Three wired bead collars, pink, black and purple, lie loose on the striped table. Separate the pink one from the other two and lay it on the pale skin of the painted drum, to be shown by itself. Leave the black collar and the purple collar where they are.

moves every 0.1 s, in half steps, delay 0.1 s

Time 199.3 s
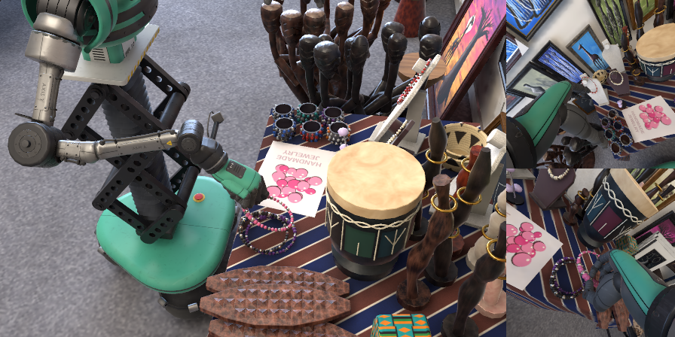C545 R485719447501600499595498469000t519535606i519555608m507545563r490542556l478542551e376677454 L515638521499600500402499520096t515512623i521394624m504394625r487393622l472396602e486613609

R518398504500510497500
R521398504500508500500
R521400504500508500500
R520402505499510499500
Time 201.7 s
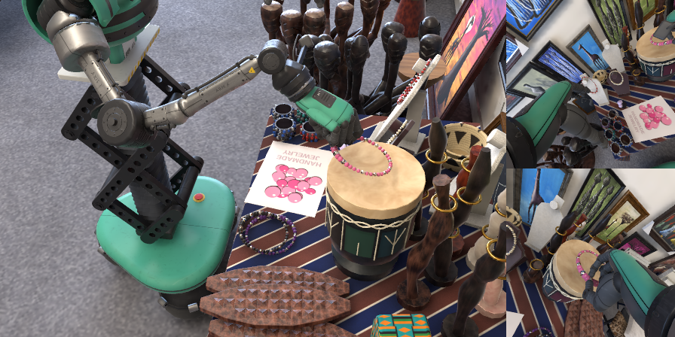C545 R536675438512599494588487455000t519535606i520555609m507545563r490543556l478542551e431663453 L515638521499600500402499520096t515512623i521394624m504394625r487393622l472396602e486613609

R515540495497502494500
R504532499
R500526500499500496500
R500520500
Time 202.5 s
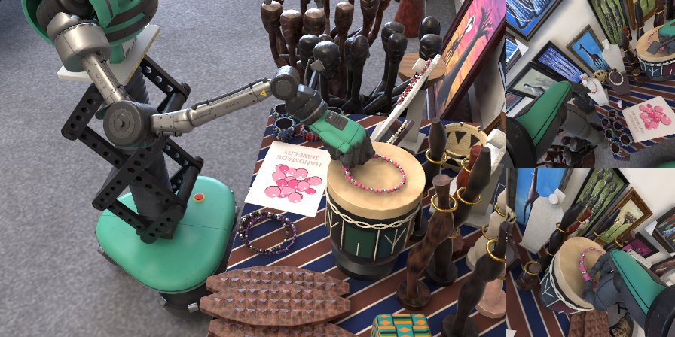C545 R540685437516598492588483455001t519534607i519554608m507545563r490543556l478542551e429667455 L515638521499600500402499520096t515512623i521394624m504394625r487393622l472396602e486613609

hold
R500498500t500509496i502491494
Rt500503498i501497498
R500496500t500499500i500501500
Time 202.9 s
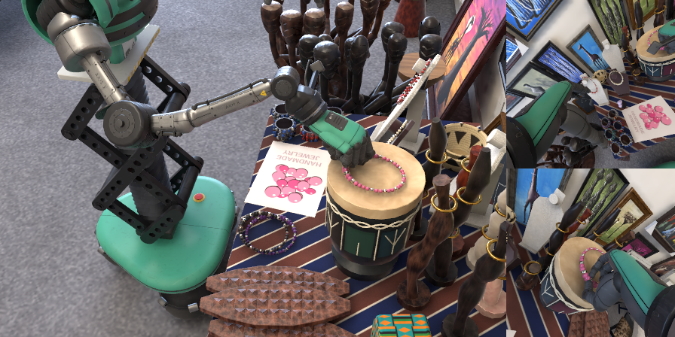C545 R540685437516598492588483455001t519534607i519555608m507545563r490543556l478542551e429667455 L515638521499600500402499520096t515512623i521394624m504394625r487393622l472396602e486613609

Rt500498500i500501500
R499494501t500498500i500502500
R499494501t500497500i500502500
R500490500t500494501i499507500m500500502r500499501l500499501
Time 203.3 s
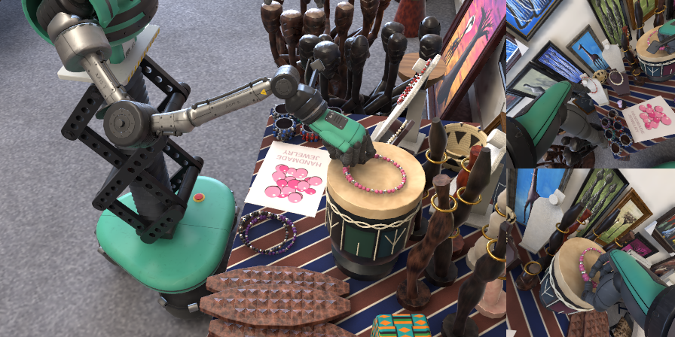C545 R540684437516598492588483455005t519531607i519557608m507545563r490543556l478542551e430666455 L515638521499600500402499520096t515512623i521394624m504394625r487393622l472396602e486613609

R500486500t498491500i498512499m500499506r500499502l500500503
R500478500t498487501i498516499m500498507r500498506l500499504
R497472500t496488505i497518503m500499507r500499504l501497504
R496458501t497490504i498512503m500500506r500499507l501498505
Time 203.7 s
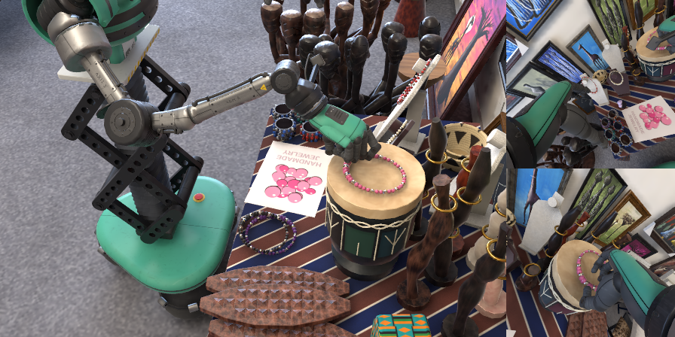C545 R540680437516598492588483455022t518520608i517571607m507543569r490541560l478541554e430666454 L515638521499600500402499520096t515512623i521394624m504394625r487393622l472396602e486613609

R490446504t498495501r500499505
R473440513
R454442522l500500501
R437452531r500500501
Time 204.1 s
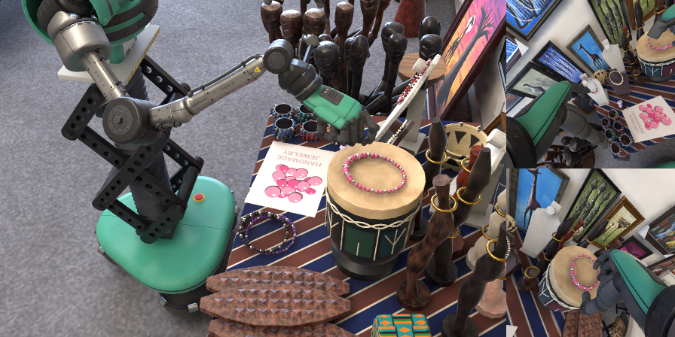C545 R536669439516598492588482455034t515513610i515580610m507543574r490540565l478539559e430663453 L515638521499600500402499520096t515512623i521394624m504394625r487393622l472396602e486613609

R430466535
R430474535l501500501e457502478
R437478531e461498479
R451482525
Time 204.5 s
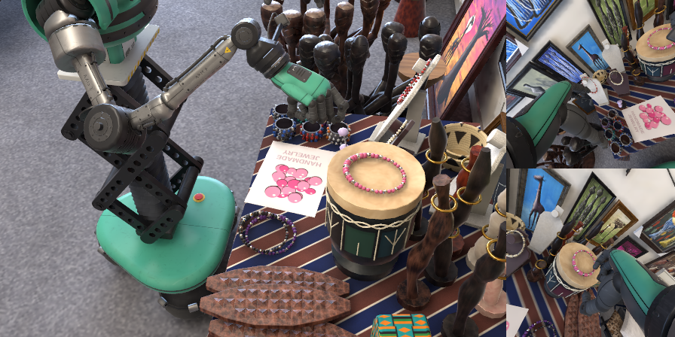C545 R520661447516598492587482455034t515513610i515580610m507543574r490540566l479539560e420664447 L515638521499600500402499520096t515512623i521394624m504394625r487393622l472396602e486613609

R465488519
R482494510
hold
R499500501
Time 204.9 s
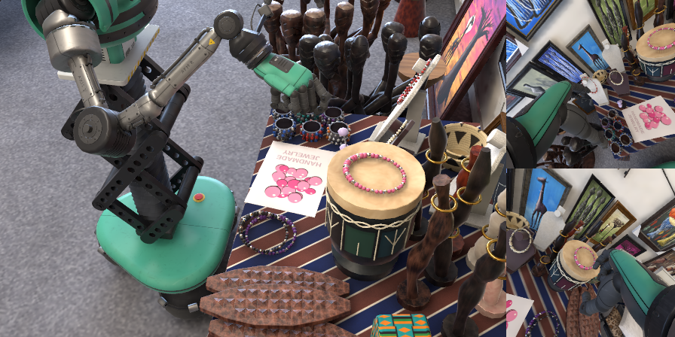C545 R515660450516598492588482455034t515513610i515580610m507543574r490540566l479539560e417664446 L515638521499600500402499520096t515512623i521394624m504394625r487393622l472396602e486613609

hold
hold
hold
hold
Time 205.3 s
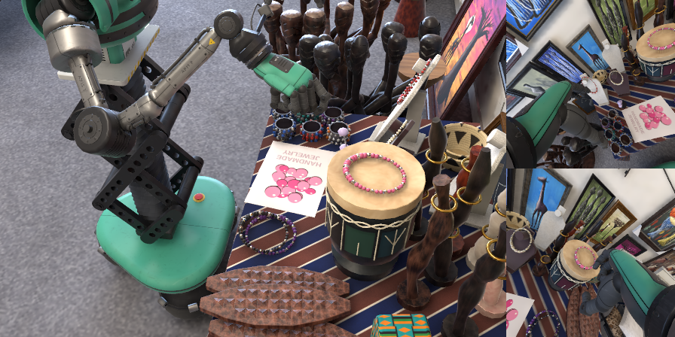C545 R515660450515598492588483455034t515513610i515580610m507543574r490540566l479539560e417664446 L515638521499600500402499520096t515512623i521394624m504394625r487393622l472396602e486613609

hold
hold
hold
hold
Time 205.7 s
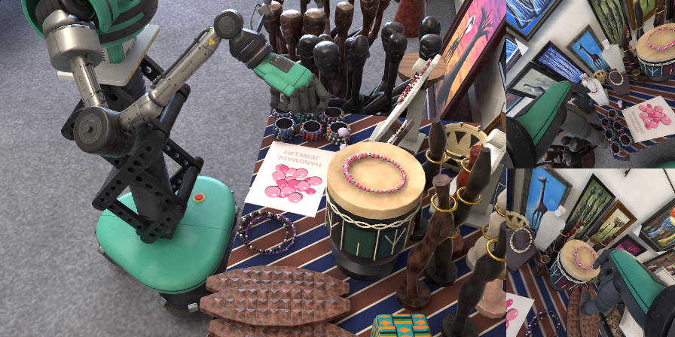C545 R515660450515598492588483455034t515513610i515580610m507543574r490540566l479539560e417664446 L515638521499600500402499520096t515512623i521394624m504394625r487393622l472396602e486613609

done
